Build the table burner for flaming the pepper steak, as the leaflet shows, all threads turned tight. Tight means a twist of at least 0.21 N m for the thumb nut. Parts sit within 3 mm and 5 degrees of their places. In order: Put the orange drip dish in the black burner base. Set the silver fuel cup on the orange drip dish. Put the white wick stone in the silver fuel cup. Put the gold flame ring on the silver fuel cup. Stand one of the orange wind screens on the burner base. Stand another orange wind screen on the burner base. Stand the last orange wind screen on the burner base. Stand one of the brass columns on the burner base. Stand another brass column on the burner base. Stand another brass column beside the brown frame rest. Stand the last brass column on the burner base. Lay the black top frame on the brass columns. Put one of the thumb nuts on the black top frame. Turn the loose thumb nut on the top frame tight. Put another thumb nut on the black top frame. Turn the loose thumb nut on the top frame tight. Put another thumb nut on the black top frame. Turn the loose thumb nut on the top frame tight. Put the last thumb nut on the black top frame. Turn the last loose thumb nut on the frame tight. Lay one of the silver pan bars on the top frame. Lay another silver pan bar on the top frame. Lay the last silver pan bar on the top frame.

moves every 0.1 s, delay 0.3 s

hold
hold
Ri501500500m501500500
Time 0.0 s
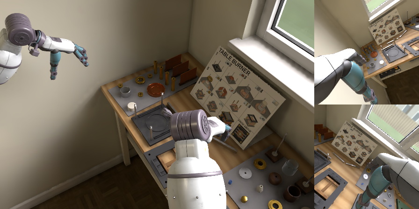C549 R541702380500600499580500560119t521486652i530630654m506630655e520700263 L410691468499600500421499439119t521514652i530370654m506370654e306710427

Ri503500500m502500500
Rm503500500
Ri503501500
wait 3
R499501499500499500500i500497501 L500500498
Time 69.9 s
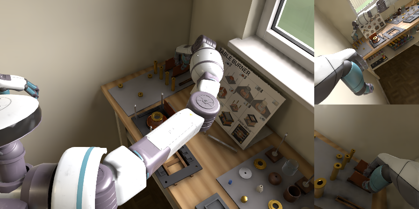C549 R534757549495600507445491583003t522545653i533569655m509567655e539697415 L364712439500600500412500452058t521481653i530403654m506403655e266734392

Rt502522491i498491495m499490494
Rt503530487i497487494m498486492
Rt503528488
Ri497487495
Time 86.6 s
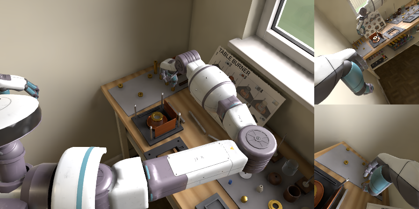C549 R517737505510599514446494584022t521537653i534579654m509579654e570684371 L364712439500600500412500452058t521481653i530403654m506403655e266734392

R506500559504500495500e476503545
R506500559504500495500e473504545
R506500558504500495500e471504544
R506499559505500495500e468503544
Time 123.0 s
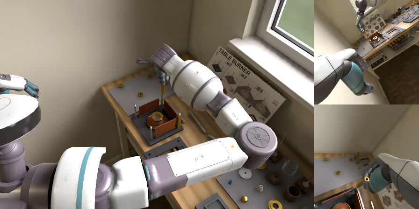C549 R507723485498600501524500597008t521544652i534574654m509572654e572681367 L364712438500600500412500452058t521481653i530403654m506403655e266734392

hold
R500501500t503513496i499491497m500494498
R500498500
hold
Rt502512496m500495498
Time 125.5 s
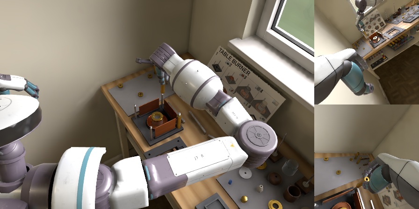C549 R507723485498600500524501597009t521544652i533574654m509572654e572679368 L364712439500600500412500452058t521481653i530403654m506403655e266734393

R503503500499500500500
R501503500
R500503500
hold
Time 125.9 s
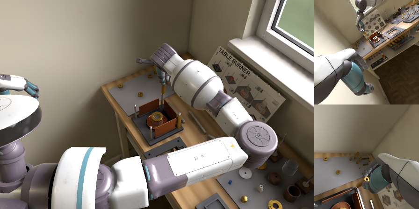C549 R508723485498600499524501597009t521544652i533574654m509572654e572680368 L364712439500600500412500452058t521481653i530403654m506403655e267735392

hold
R500500500
R500497500
R500497500
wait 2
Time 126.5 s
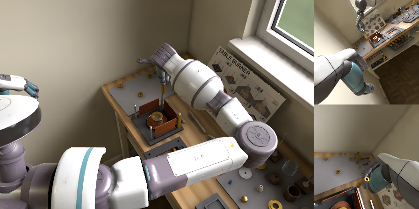C549 R508723485498600499524502597009t521544652i533574654m509572654e572680368 L364712439500600500412500452058t521481653i530403654m506403655e266735392

R499501499
R498503498
R498504498t501512497m500496499
R499503499
R500503500
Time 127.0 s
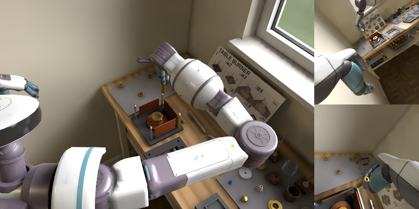C549 R507723485498600499524502597009t521544652i533574654m509572654e572680368 L364712439500600500412500452058t521481653i530403654m506403655e266735392

hold
Rt501511496i498492497m500497498
Rt501510497m500497499
Rt501509497i499493498
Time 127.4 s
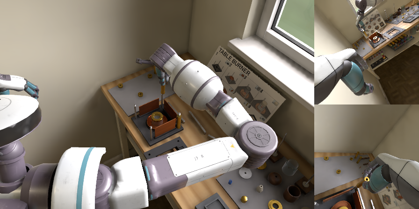C549 R507723484498600499524501597009t521543653i533574654m509572654e572680368 L364712438500600500412500452058t521481653i530403654m506403655e266735392

R499501500t502512497i499492498
R499498500t502513496i499492497
R500497500t502512496m500496498
Rt502511497
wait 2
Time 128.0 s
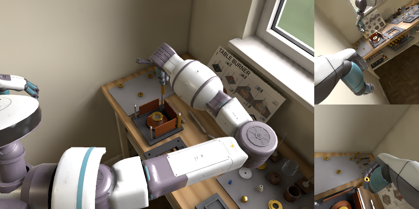C549 R507723484498600499524502597009t521543653i533574654m509572654e572680368 L364712439500600500412500452058t521481653i530403654m506403655e266735392

R500501500t502512496
R500502500500500499500
R500504500
R500504500500500499500
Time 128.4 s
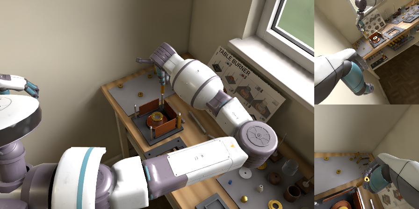C549 R507722484498600499524502597009t521543653i533573654m509572654e572680368 L364712439500600500412500452058t521481653i530403654m506403655e266734392

Rt502513496i498491497
Rt502514496m500495498
Rt502515495
hold
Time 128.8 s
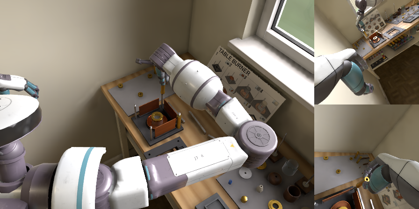C549 R507723484499600499524501597009t521543652i533573654m509572654e572680368 L364712439500600500412500452058t521481653i530403654m506403655e266734392

hold
R500499500
R500497500
hold
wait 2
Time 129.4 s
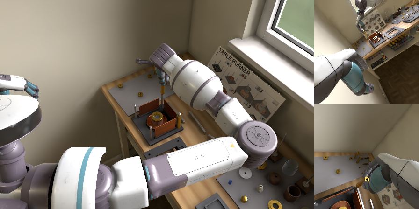C549 R507723484499600499524501597009t520544652i533574654m509572654e572680368 L364712439500600500412500452058t521481653i530403654m506403655e266735392

R498501502
R497502503
R497504503500500499500
R499504502
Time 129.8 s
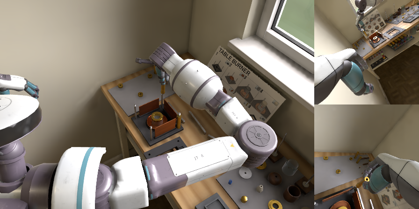C549 R507723485499600499524501597009t520544652i533574654m509572654e571680368 L364712439500600500412500452058t521481653i530403654m506403655e266734392

hold
hold
Rt503514496i498490497
hold
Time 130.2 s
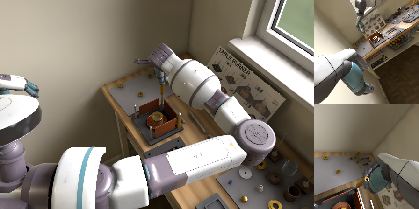C549 R507724485500600499524501597009t520544652i533574654m509572654e571680370 L364712439500600500412500452058t521481653i530403654m506403655e266735392

hold
R500510500500502500500
R500520499500503500500t502513496
R500530499500505500500t502512496i499491496m500496498
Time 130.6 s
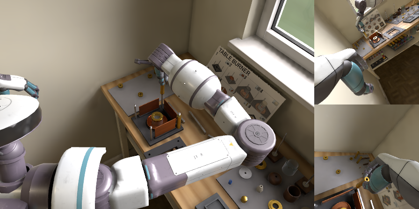C549 R507724485500600499524501597009t521544652i533574654m509572654e571680370 L364712439500600500412500452058t521481653i530403654m506403655e266735392

R500531500500505500500i499491497
R500534500500506500500t502512497e499506502
R501533500501506500500t503513496e498505503
R501530501501505500500t503515496
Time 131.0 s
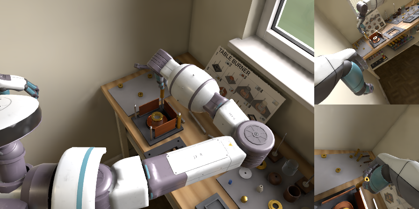C549 R506734485500600499530501595009t521543652i534573654m509572654e571683370 L364712439500600500412500452058t521481653i530403654m506403655e266735392

R501525501500504500500
R501514501
R501506501t503513496m500497499
hold
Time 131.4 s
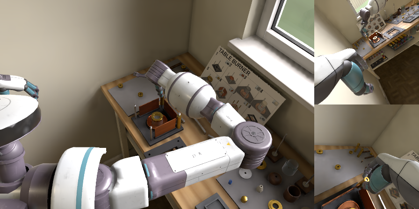C549 R506746485500600499537501593009t521543653i534572654m509572654e570685371 L364712438500600500412500452058t521481653i530403654m506403655e266734392

hold
Rt502512496i498493497m500498499
Rt501506499i499497499m500499500
R501499501t500501500i501500500m500501500
R501498501t500499500i500501500
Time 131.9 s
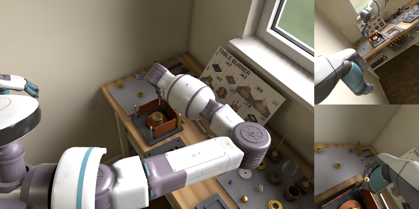C549 R506747485500600499537501593009t521542653i534572654m509572654e570686371 L364712438500600500412500452058t521481653i530403654m506403655e266734392

Ri500501500m500501500
Ri500501500m500501500
Rt500500499i500501500m500502500
Rt500498500i500503500m500503500
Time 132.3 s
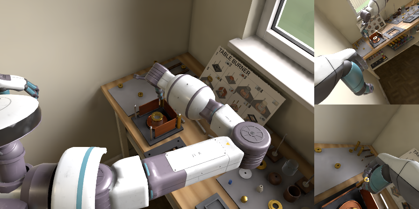C549 R506747485500600499537501593013t520540653i534574654m509573654e570686371 L364712439500600500412500452058t521481653i530403654m506403655e266734392

hold
R500494500t501499500m500503500
R500483500m500503500
R500475507t501497500i500504500m500505500
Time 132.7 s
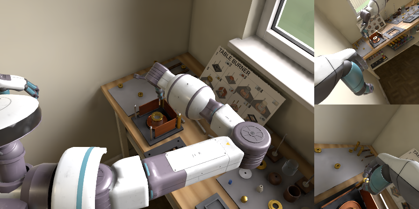C549 R507747485500600499537501593016t520539653i534576654m509575654e570686371 L364712439500600500412500452058t521481653i530403654m506403655e266734392

R500473520t500494500i500507500m500507500
R500481536t500493500i500507500m500507500
R501492549e484500536
R501503556500501500500i500502501e480501541
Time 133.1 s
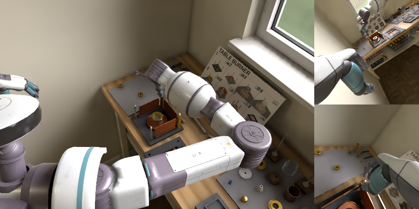C549 R507740487500600499537501593022t521537653i534579654m509579654e569684373 L364712438500600500412500452058t521481653i530403654m506403655e266734392

R501505558e478503541
R501504557e476505540
R502504556e475506538
R501505556502500499500e473504538
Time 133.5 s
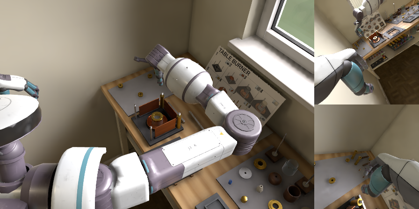C549 R507737506499600498538502593034t521531653i534585655m509585654e562685389 L364712439500600500412500452058t521481653i530403654m506403655e266734392

R501505556e471504538
R501506548e474502532
R501512532
R501512515
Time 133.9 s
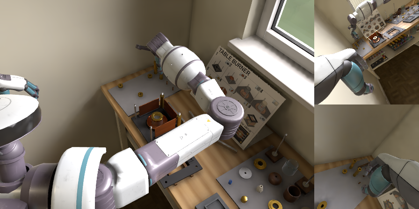C549 R508739528500600498538502593034t521531653i534585655m509585654e551687405 L364712438500600500412500452058t521481653i530403654m506403655e266734392

R501508504
hold
hold
hold
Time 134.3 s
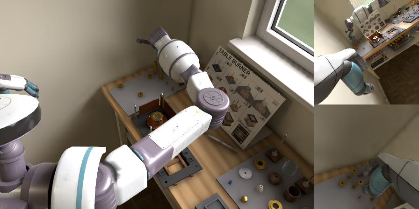C549 R508743540500600499538501593034t521531653i534585655m509585654e546688411 L364712439500600500412500452058t521481653i530403654m506403655e266734392

R495509501
R491518501500501500500
R492525501
R497523501
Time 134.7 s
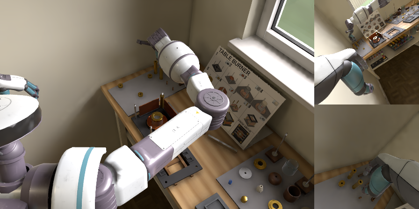C549 R508743540500600500538500593034t521531653i534585655m509585654e546688411 L364712439500600500412500452058t521481653i530403654m506403655e266734392

R501515500
hold
hold
Rt500501501i500497500m500499501
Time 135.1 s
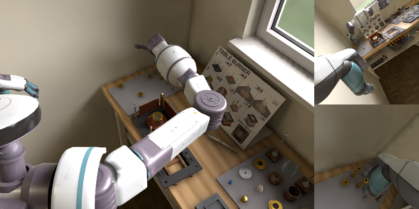C549 R506752540500600499539501592034t521531653i534585655m509585654e544692411 L364712439500600500412500452058t521481653i530403654m506403655e266734392

R499501500t500505501i500494500m500496501
Rt500508500i500491500m500492500
Rt500511500i500494500m500490500
Rt500506500i500493500m500494500
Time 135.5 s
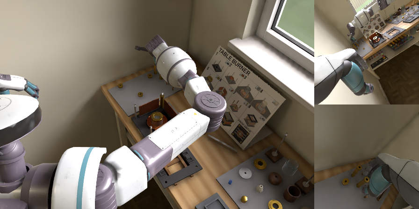C549 R506752540500600500539500592033t521531653i534583655m509585655e544692411 L364712438500600500412500452058t521481653i530403654m506403655e266734392

Rt500505500m500495500
Rt500504499i499497499m500498499
Rt501512496i499495497m500495497
Rt502512496i499495498
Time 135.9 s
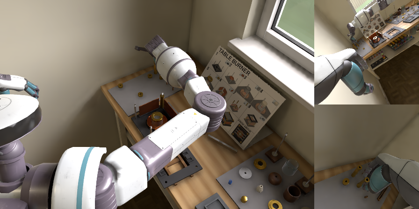C549 R506753540500600499539500592014t521541654i534575655m509576655e544693411 L364712439500600500412500452058t521481653i530403654m506403655e266734392

Ri499494498m500494498
Rt502511497i499493498
Rt501511497i498492498m499493498
hold
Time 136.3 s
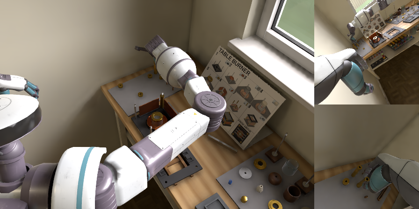C549 R506753540500600499539500592010t521544653i534574654m509574654e544693411 L364712439500600500412500452058t521481653i530403654m506403655e266734392

Rm499495498
hold
Rt502510497i499494498
R500493500t502509497i500495498m500497498
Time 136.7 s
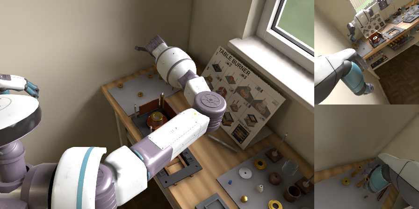C549 R506753540500600500539500592009t521543653i533573655m509573654e544693411 L364712439500600500412500452058t521481653i530403654m506403655e266734392

R500482500
R500469496500498500500m500497499e506486495
R499461488500495500500t501510497i498494498m500496499e512482489
R498463477500490500500t502513496i498492497m500494498
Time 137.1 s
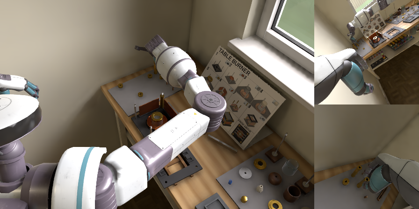C549 R506750540500600500539500592009t521543653i534573654m508573654e544692411 L364712439500600500412500452058t521481653i530403654m506403655e266734392

R496474466500485500500
R496484459500481500500
R497488456500480501500m500495498
R496488456499480501500e526493462
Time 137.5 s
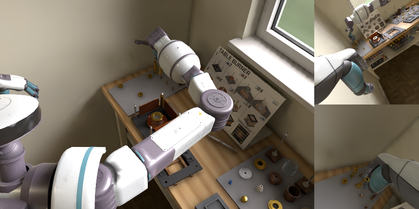C549 R504737532501600500527500596009t521543652i534573654m509573654e551686405 L364712439500600500412500452058t521481653i530403654m506403655e266734392

R496488456499480501500e523492464
R495487457499479500500e520492466
R495489456499479500500e519495465
R495487456499480501500e517494466
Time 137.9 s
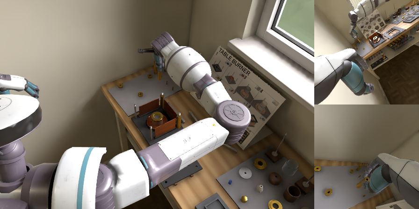C549 R503731515501600501500499600009t521543652i534573654m509573654e561684390 L364712439500600500412500452058t521481653i530403654m506403655e266734392

R496488456499480501500
R496487456499480501500
R496488456499480501500
R496487456499480501500
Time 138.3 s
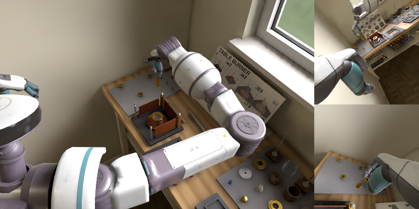C549 R501727498501600501472500596009t521543652i534573654m509573654e568682376 L364712439500600500412500452058t521481653i530403654m506403655e266734392

R496488456499480501500
R495488456499479501500
R495488457499479500500
R495487457499480500500
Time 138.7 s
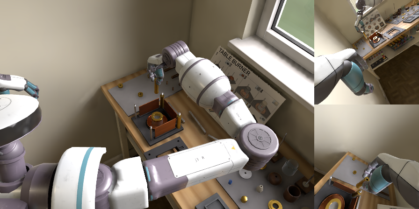C549 R499722480501600501447500585009t521543652i534573654m509573654e573680363 L364712439500600500412500452058t521481653i530403654m506403655e266734392

R496487457499480500500
R496488456499480501500
R496488456499480501500
R496488456498480500500
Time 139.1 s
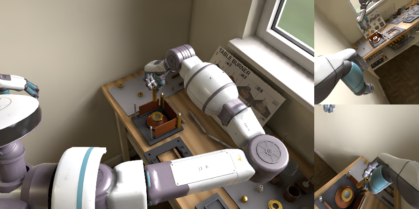C549 R497717463501600501426500567009t521543652i534573654m509573654e576678352 L364712439500600500412500452058t521481653i530403654m506403655e266734392

R495487456498479500500
R495491458499480500500
R496498460499481501500
R497507470499486500500
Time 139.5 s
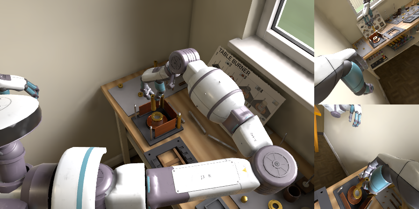C549 R495712445501600501410500544009t521543653i534572654m509573654e577677343 L364712439500600500412500452058t521481653i530403654m506403655e266734392

R499517484
R499518496
R500511501
hold
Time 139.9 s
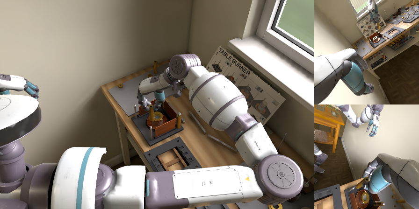C549 R494713433501600501403500526009t521543653i534572654m509573654e578675336 L364712438500600500412500452058t521481653i530403654m506403655e266734392

R500500500
hold
hold
hold
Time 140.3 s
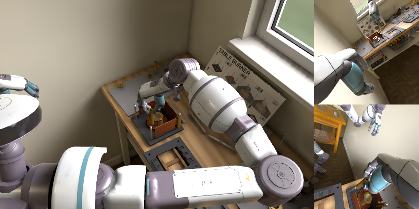C549 R494716433500600500403500526009t521543653i534572654m509573654e578676336 L364712439500600500412500452058t521481653i530403654m506403655e266734392

R500507502499500501500
R499515503499500502500
R499517502500500503500
R500514501
R500510500500500501500
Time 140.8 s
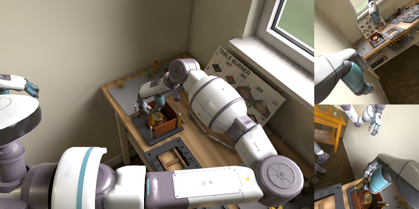C549 R494718433500600499403500526009t521543653i534572654m509573654e578676336 L364712439500600500412500452058t521481653i530403654m506403655e266734392

R500507500
R499503501
hold
R500500500
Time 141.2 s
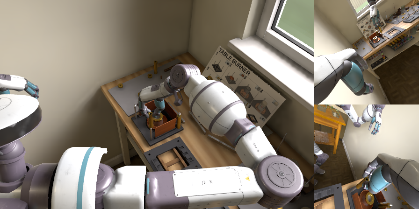C549 R493724434497600499403498526009t521543653i534572654m509573654e578676336 L364712438500600500412500452058t521481653i530403654m506403655e266734392

hold
hold
R500510500500501500500
R500521500500503500500
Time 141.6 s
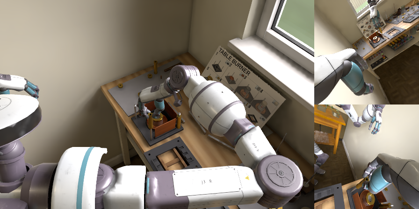C549 R493724434497600499403498526009t521543653i534572654m509573654e578676336 L364712439500600500412500452058t521481653i530403654m506403655e266734392

R500531500500505500500
R500534500500506500500
R500536500500506500500t500512496i498493498
R499535500501506500500
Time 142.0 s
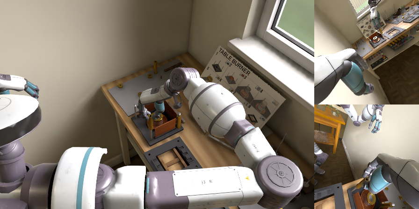C549 R493729434497600499404498528009t521543653i534572654m509573654e578676334 L364712439500600500412500452058t521481653i530403654m506403655e266734392

R499532500501505500500
R500526500501504500500
R500518501
R500511501
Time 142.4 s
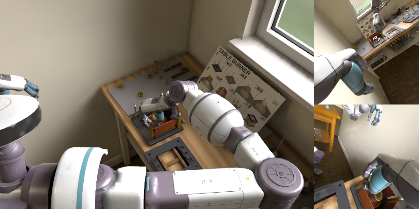C549 R493744433497600499407498536009t521543653i534572654m509572654e578677333 L364712438500600500412500452058t521481653i530403654m506403655e266734392

hold
R500502501
hold
hold
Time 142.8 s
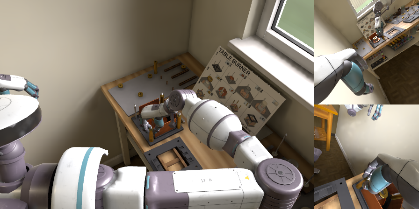C549 R493750433497600500408497539009t521543652i533572654m509572654e578677333 L364712438500600500412500452058t521481653i530403654m506403655e266734392

R500501501t500507498i500497499m500498499
Rt499500500i500499500m500499500
R500500501t500499500i500501500m500501500
hold
Rt500500499i500501500m500502500
Rt500499500i500501500m500502500
Rt500498500i499503500m500504500
